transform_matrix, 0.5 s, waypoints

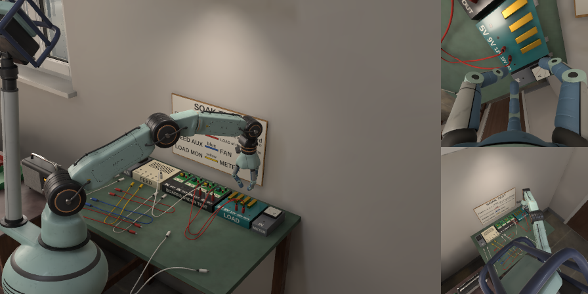R 579 -321 167, 1 -1 -100, 51 -86 1, 46, tips 0 -21 147, 47 27 147, -16 9 146. Base. Camera -796 -1133 1131, 74 51 -45, 58 -81 3
matrix: 0.859 0.512 0.006 0.579 0.512 -0.859 -0.008 -0.321 0.001 0.010 -1.000 0.167; gripper: 0.046; thumb: 0.000 -0.021 0.147; index: 0.047 0.027 0.147; middle: -0.016 0.009 0.146
base: 0.000 0.000 0.000

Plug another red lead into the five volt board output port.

matrix: 0.868 0.497 0.005 0.559 0.497 -0.868 0.000 -0.320 0.005 0.002 -1.000 0.198; gripper: 0.047
